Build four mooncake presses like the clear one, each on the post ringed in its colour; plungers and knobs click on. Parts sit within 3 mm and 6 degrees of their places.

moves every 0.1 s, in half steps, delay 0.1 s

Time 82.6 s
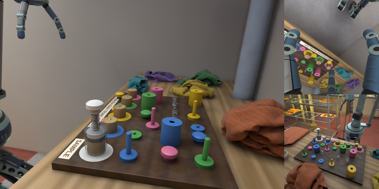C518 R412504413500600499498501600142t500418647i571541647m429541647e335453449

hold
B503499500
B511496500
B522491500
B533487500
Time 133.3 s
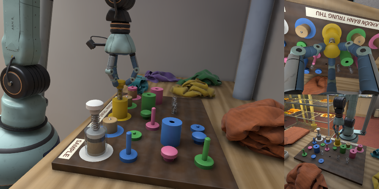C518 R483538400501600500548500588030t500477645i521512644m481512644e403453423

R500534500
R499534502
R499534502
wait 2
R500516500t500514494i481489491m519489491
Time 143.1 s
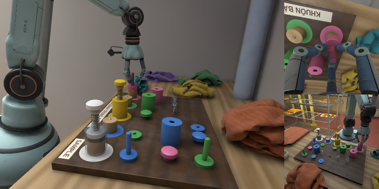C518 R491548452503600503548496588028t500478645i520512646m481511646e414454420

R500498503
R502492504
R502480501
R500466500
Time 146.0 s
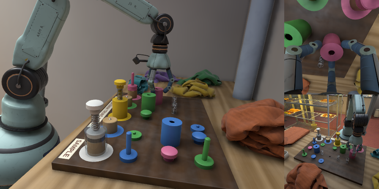C518 R517554438500600500548500588050t500468647i528516647m471517646e437462424

Rt500504499i495497498m504497499
Rt500508497i489494496m509494497
Rt500512496i485491494m514492495
R500498500
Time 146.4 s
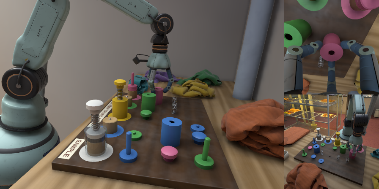C518 R517554438500600500548500588047t500469647i527515647m472516647e437462424

R500484500i487492495
R500466500
R496444502m513492495
R492426504
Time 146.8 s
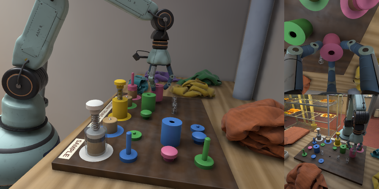C518 R517549438500600500548500588046t500469646i526515646m472516646e436461424

R482416509
R472414516
R458422525
R445432532
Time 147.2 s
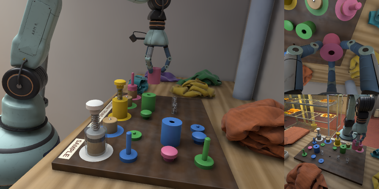C518 R512531440500600500548500588046t500469646i526515646m472516646e429459423

R433450538
R426470540
R433488538
R443500531
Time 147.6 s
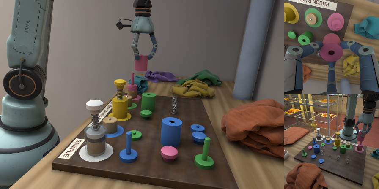C518 R497522448501600500548500588046t500469646i526515646m472516646e417455421

R466514519
R485520509
R495514503
hold
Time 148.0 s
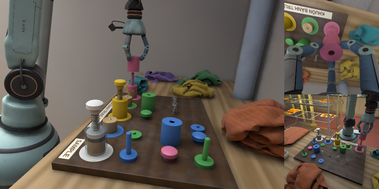C518 R491525452500600500548500588046t500469646i526515646m472516646e411454419

hold
hold
R501512498
R500526500
R498540499
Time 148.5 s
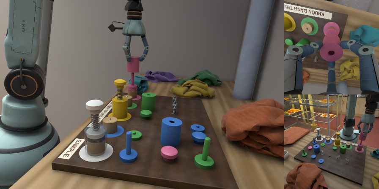C518 R491526452500600500548500588046t500469646i526515646m472516646e411454419

R500548500
R500548500
R500544500
R498532499
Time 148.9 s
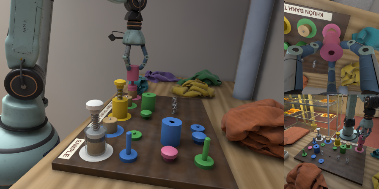C518 R491535452500600500548500588046t500469646i526515646m472516646e413454420

R498522499
R500518500
R500516500
R500522500
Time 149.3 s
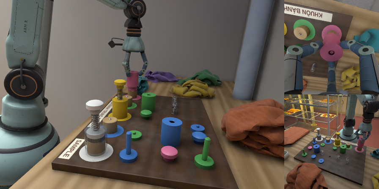C518 R491541452500600500548500588046t500469646i526515646m472516646e414454420

R500530500
R500536500
R500540500
R500538500
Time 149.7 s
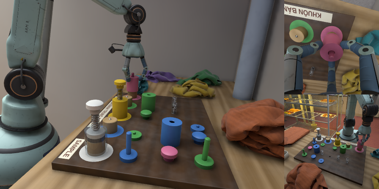C518 R491547452500600500548500588046t500469646i526515646m472516646e416455421

R500530500
R500518500
R500510500
hold
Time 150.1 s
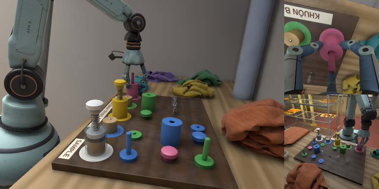C518 R491554452500600500548500588046t500469646i526515646m472516646e418455422

R500502500i487493495m513491495
hold
hold
Rt500508497i490495496m510493496
Rt500503499i497498499m503498499
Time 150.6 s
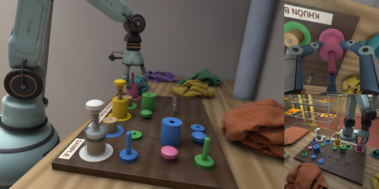C518 R491554452500600500548500588047t500469646i526515646m472516646e418455422

Rt500499500i501500500m499501500
Rt500497500i503501500m497502500
Rt500495500i504502500m496502500
Rt500492500i508505500m493504500
Rt500494500i506504500m496502500
hold
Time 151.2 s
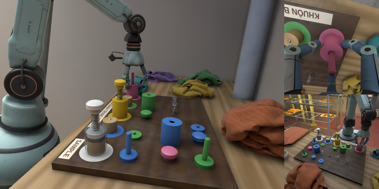C518 R491555452500600500548500588058t500463647i531518647m468519646e418455422

Ri501501500
R500498500
R503492500
R503478500
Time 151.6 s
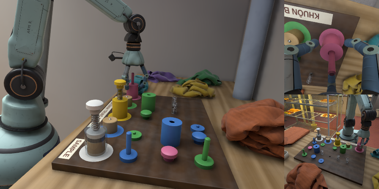C518 R491554452500600500548500588064t500460646i535520647m466520646e418455422

R503462500
R506440499
R509424495t500506500i495497500m505497500
R522424489t500512500i490494500m510494500
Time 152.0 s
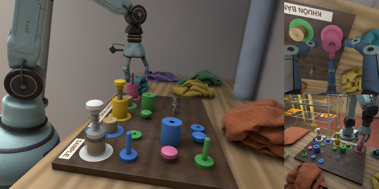C518 R492544452500600500548500588064t500460646i535520647m466520646e416455421

R535440482t500512500i490494500m510494500
R555466470t500512500i489494500m510494500
R573490462t500502499i497498499m503498499
R584504455t500506498i492495497m508496497
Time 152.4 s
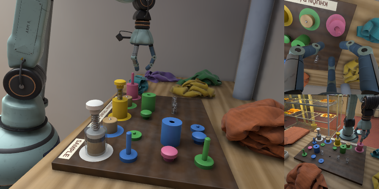C518 R501533447500600500548500588037t500475647i523513647m477513646e418455422

R588512453t500501500i498499500m501499500
R588518453t500505499i494497498m505497499
R586524455t500507498i491495497m508495497
R581538458t500499500i500500501m500500501
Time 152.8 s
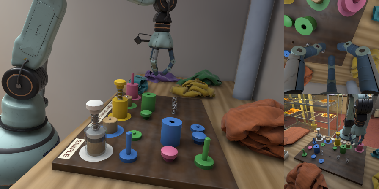C518 R520536437499600500548500588027t500478645i518511645m481511645e433460424

R573550462t500502500i497498500m503498500
R553558473t500498502i502501502m498501502
R531560484t500504499i496497498m505497498
R512548495t500498501i504502501m497502501
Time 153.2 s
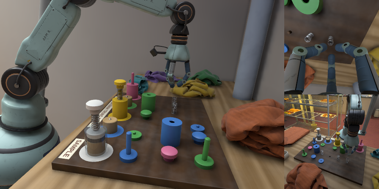C518 R533547429499600500548500588022t500480646i516509645m484509645e448468423

R504532498
R500516500i505503502
hold
Rm499501501
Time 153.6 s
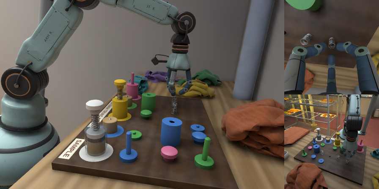C518 R534553429500600500548500588028t500478646i519511646m481511646e451470423

R500500500
R500502500
R498508499
R498516499
R500524500
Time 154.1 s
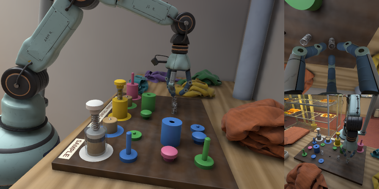C518 R534553429500600500548500588029t500478646i519511646m480512647e451470423

R500528500t500504500i496498500m505497500
R499522502
R500514500t500504500i496498500m505497500
R500506500t500504500i496498500m505497500
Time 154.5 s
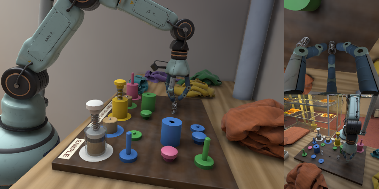C518 R534559429500600500548500588023t500481646i517510646m483510647e452471423

R500502500t500504500i496498500m505497500
Rt500504500i496498500m505497499
Rt500501499i497499498m503498498
Rt500504498i493496496m507496496
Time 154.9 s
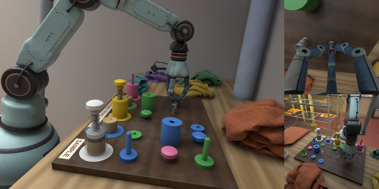C518 R534559429500600500548500588016t500484647i515508647m487508648e452471423

Rt500508496i489494494m511494493
R500498500
R500482500t500508496m511494494
R497462500
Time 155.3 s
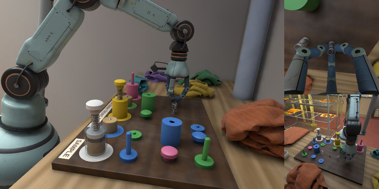C518 R534559429500600500548500588014t500484646i513508646m488507646e452471423

R493434502
R485416509
R470408517
R454412524
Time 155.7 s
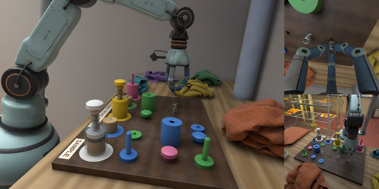C518 R533546430500600500548500588014t500485646i513508646m488507646e448468423

R439424533
R426440540
R416456545
R409470547
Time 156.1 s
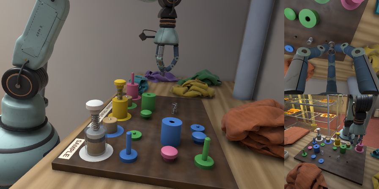C518 R520530437501600500548500588014t500485646i513508646m488507646e434461424

R408480549
R411490549
R422502542
R436510533
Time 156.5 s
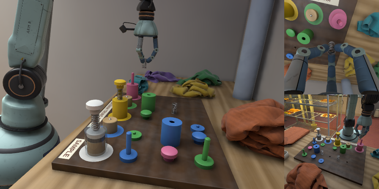C518 R500525447501600500548500588014t500485646i513508646m488507646e418455421

R462520521
R485526509
R499518502
R500506500i490493495m510494495
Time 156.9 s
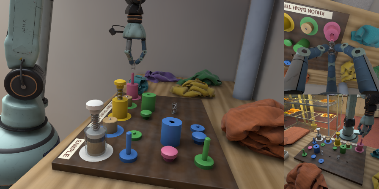C518 R491529452500600500548500588014t500485646i513508646m488507646e412454419

hold
hold
R500506500
R499512502
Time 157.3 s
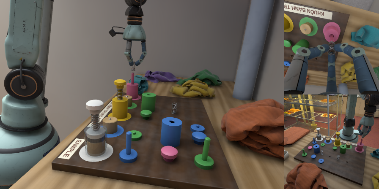C518 R491530452500600500548500588014t500485646i514507646m488507646e412454419

R499516502
R500518500
R500526500
R500532500
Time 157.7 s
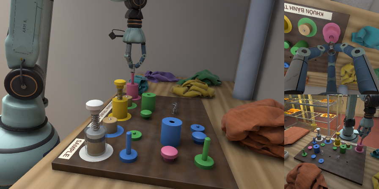C518 R491533452500600500548500588014t500485646i514507646m488507646e413454420

R500534500
R500536500
R500532500
R500526500
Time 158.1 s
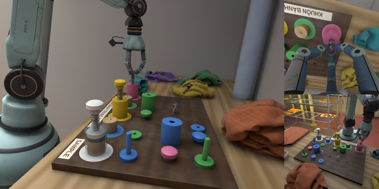C518 R491540452500600500548500588014t500485646i514507646m488507646e414454420

R500516500
R500510500
R500504500
hold
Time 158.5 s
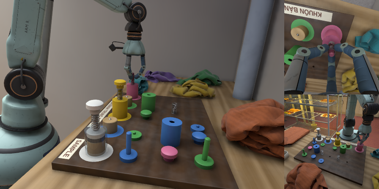C518 R491544452500600500548500588014t500485646i514507646m488507646e415454421

hold
Rt500504498i495497497m505497497
Rt500501500i499500500m501500500
Rt500498500i502501500m498501500
Rt500496500i504502500m496502500
Rt500492500i506504500m492505500
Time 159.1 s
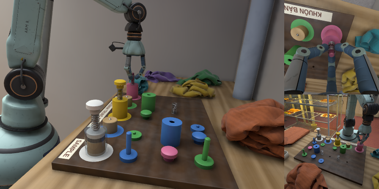C518 R491544452500600500548500588018t500483646i515508647m486508647e415454421

hold
Rt500496500m495503500
hold
R500498500
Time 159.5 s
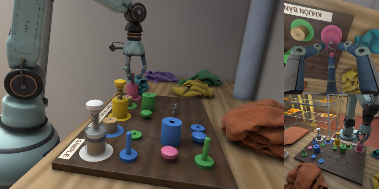C518 R491544452500600500548500588032t500476646i520512647m479512647e415454421

R498496499
R498488499
R500478500
R501472498
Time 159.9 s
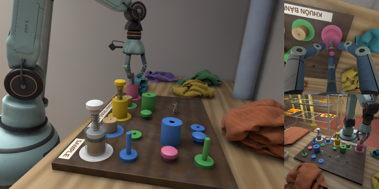C518 R491543452500600500548500588032t500476646i521512647m479512647e415454421

R501470496
R502470491
R504474485500498500500
R507480475t500493500i507504500m494504500
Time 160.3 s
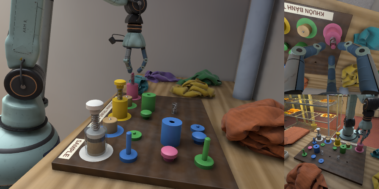C518 R491536450500600500548500588032t500476646i521512647m479512647e413454420

R512488460500498500500
R515494440m495503500
R519498423500496500500
R522500410t500499500
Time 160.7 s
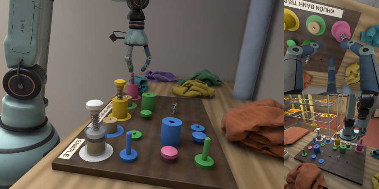C518 R494534440500600501546500589046t500469646i527516647m474516647e412454420

R526500402497496500500
R528502399497496500500
R527504398498494499500
R527504398498494499500
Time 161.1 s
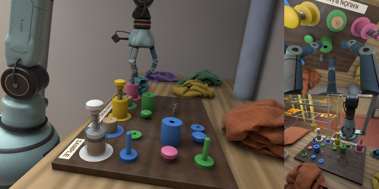C518 R499534419499600501543500590047t500469646i528516647m473516647e414454420

R526504399498496499500
R527508401498496499500
R526510399497496500500
R526510399497496500500
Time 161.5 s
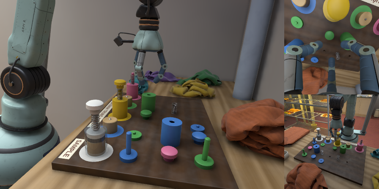C518 R505535397500600501540499592047t500469646i528516647m473516647e421456419

R527510401498496499500
R527514401498494499500
R527516401
R526520402497496500500
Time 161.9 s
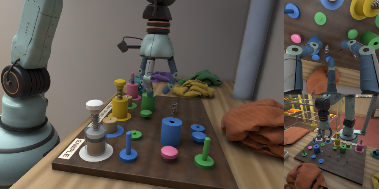C518 R510537376500600501536499593047t500469646i528516647m473516647e432460412

R525526404497496500500
R523534405500496500500
R524540408500496500500
R519550423498496499500
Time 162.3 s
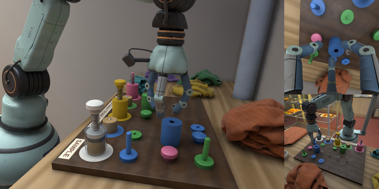C518 R515543355499600501534499594047t500469646i528516647m473516647e443467402

R515556447
R508550471498498499500
R503540487
R500526497
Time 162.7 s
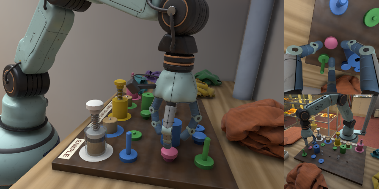C518 R518554344500600501532500595047t500469646i528516647m473516647e450474394

hold
R502502501
hold
hold
R500506500
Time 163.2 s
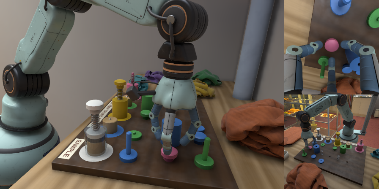C518 R518557344500600500532500595047t500469646i528516647m473516647e450475393

R500514500
R499522502
R499526502t500504500i495497500m504497500
R500520500
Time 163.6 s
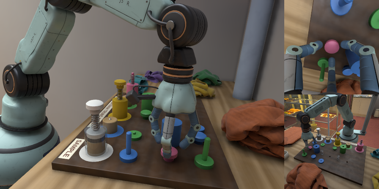C518 R518559344500600500532500595047t500469646i528516647m473516647e451475393

R500512500t500504500i495497500m505497500
R500506500t500504500i495497500m505497500
Rt500504500i495497500m505497500
Rt500499500i499499499m501499499
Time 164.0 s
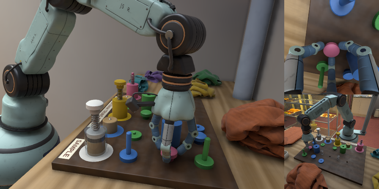C518 R518562344500600500532500595036t500473646i522513647m478513647e451476393

Rt500511495i485491492m515491492
Rt500523489i471484482m529484482
Rt500531483i463480472m537480472
R500498500i464480473m536480473
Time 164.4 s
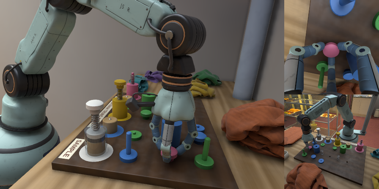C518 R518563344500600500532500595032t500475646i520511646m480511646e451476393

R500482500
R499462504m535479473
R496438517
R492422532500502500500i467482475m533475473
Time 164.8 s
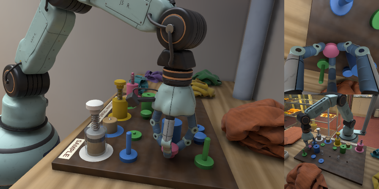C518 R518559345500600500532500595030t500476645i518510645m481515646e450475393

R487420554t500529484i468485477m531470473
R483430571500504500500
R480442584500504500500t500526486i472487481m527469476
R476454589502504501500t500529484i469485478m530468472
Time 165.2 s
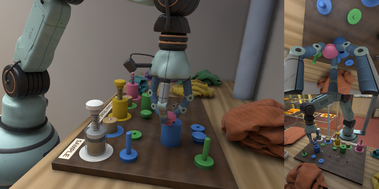C518 R516542356500600500533500594029t500475645i517508644m483518645e443467401

R474462595502504501500i469486478m530468472
R474470598502504501500i470487479m530468472
R476476599502504501500i471487480
R476478602502506501500
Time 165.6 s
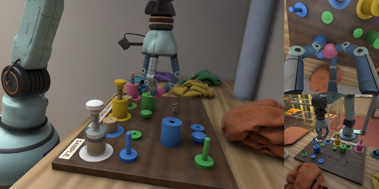C518 R510534376500600500536500593029t500474646i515508644m481515646e432460412

R476482602
R473486602502504501500t500531483i474487481m531468471
R473490602502506501500
R474492601i475487483
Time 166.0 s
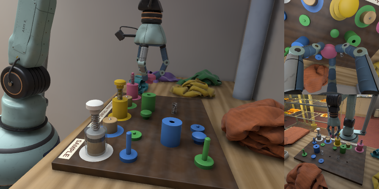C518 R505530398500600500540501592029t500474646i514509644m479514646e422456418

R476492602502504501500
R475494603503506500500i478487485
R475498603
R473498602502504501500i480486486
